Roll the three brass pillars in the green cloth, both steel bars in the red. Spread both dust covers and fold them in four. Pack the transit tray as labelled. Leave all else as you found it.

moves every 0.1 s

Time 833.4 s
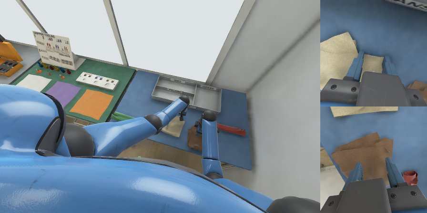C559 R569710322500600500532500595054e559652243 L538724359496600501597505474045e492633304

L499503500500500501496
L498503500
L497503500500500501492
L497503501
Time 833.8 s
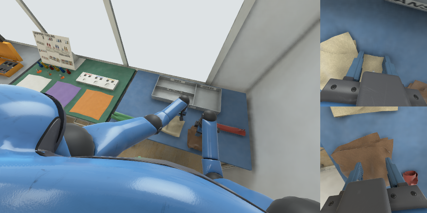C559 R569710322500600500532500595054e559652243 L538724359495600501597505474040e492633304

L496503501501500501493
L496503501
L495503500500500501496
L495503500
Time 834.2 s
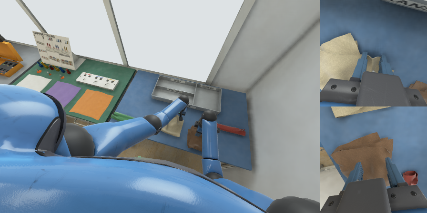C559 R569710322500600500532500595054e559652243 L537725359495600501596505474030e492633304

L496503500500500501494
L495504501
L495503501500499501495
L495503500
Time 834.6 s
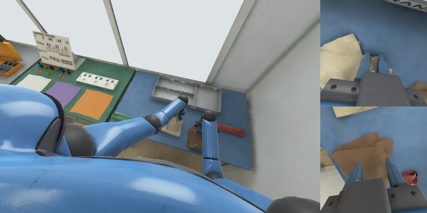C559 R569710322500600500532500595054e559652243 L536725360495600501597505475019e491634304

L495504500501500500495
L495504501
L494503501500500501493
L493503501500500501493
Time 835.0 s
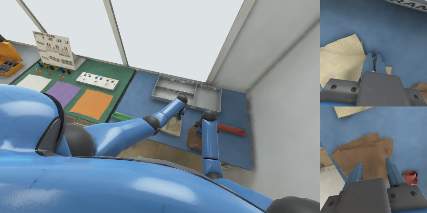C559 R569710322500600500532500595054e559652243 L535725360495600502597505475006e490635303

L493503501500500501495
hold
L497503500
hold
L498504500
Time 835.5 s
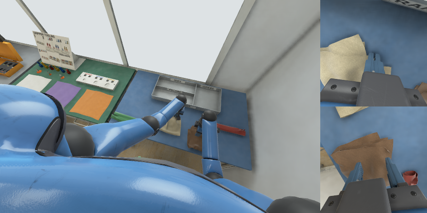C559 R569710322500600500532500595054e559652243 L533725360495600502597505475003e489635303

hold
hold
L499501500
L498501500
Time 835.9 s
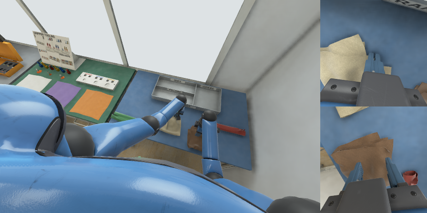C559 R569710322500600500532500595054e559652243 L533725360495600501597505475003e489635303

L498500500
L498497499
L499495499
L500494500
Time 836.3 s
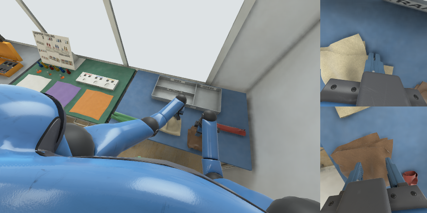C560 R569710322500600500532500595054e559652243 L533724360495600502597506475003e488636301

L500495500
L500497500
hold
hold
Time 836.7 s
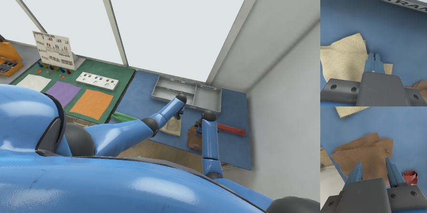C560 R569710322500600500532500595054e559652243 L533722360495600501597506475003e488637301

R499500501500500500497 L498497499500499499500
R498500502 L495494497500498499500
R496501504 L492491495500497499500
R495502506 L489487494499495498500
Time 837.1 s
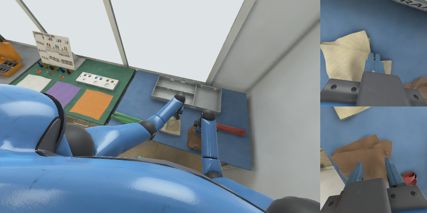C560 R568711324500600500532500595051e559652244 L530719359496600501598504478003e485639298

R494502507 L487485493499494498500
R493501508 L487484492499494498500
R492501509 L487485491499493498500
R490502509 L486487491499492499500
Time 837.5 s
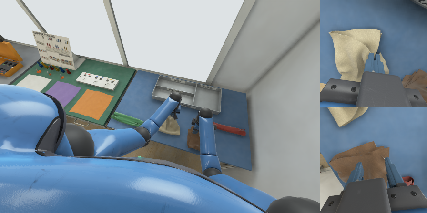C560 R565712327500600500532500595051e559652247 L524712355500600500599500489003e478644292

R487503510 L486489490500492500500
R484503512 L486490489500491500500
R482503512 L486491489500490500500
R482503512 L486491489500490500500
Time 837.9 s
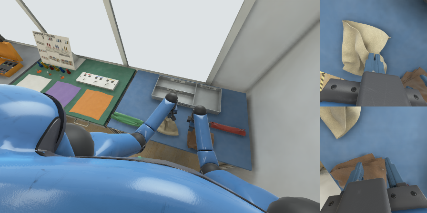C560 R558713332500600500532500595051e558650252 L518708350500600500600500503003e472648286

R482503512 L485491489499490500500
R482503513 L485491489499490500500
R482503512 L487492489500490500500
R484503511 L488492490500491500500
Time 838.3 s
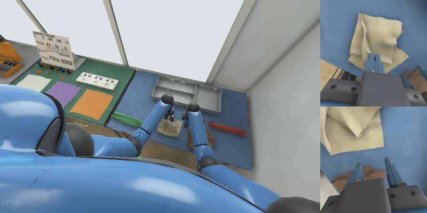C560 R550715338500600500532500595051e556649258 L512704346500600500598500518003e468650280

R488502508 L491494493500494500500
R493501505 L494496495500496501500
R497501502
L499500499500499500500
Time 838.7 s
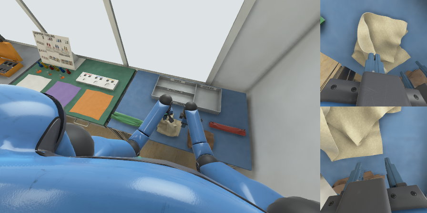C560 R547715340500600500532500595051e555648261 L510702344500600500597500523003e466651278

hold
hold
L500499500
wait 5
R498500500
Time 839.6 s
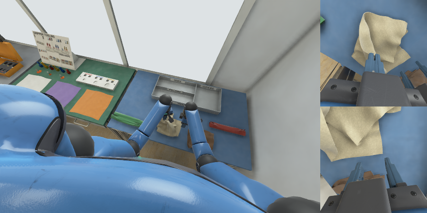C560 R547715340500600500532500595051e554648261 L510702344500600500597500523003e466651278

R497502500 L499500500
R495504499500499500500
R493505499 L498500500
R491506499500499500500 L498500500
